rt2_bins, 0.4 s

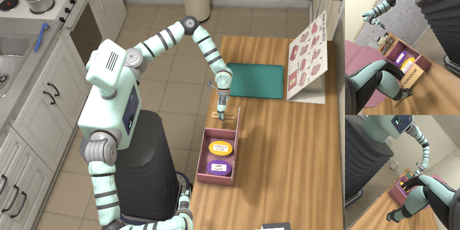R 361 -322 1052, -2 25 -97, -8 96 26, 69, tips 12 -2 104, 18 80 106, 3 80 105. L 447 183 984, 8 0 -100, 0 100 0, 29, tips 11 -18 104, 16 -59 105, 3 -59 105. Base. Camera 601 -829 2454, -22 54 -81, 97 20 -13

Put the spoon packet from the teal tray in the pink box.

0 128 127 128 128 128 128 37 128 128 128 128 128 128 128 128 128 129 45 115 128 128 128 211 128 128 128 128 128 128 128 128 128 128 128 128
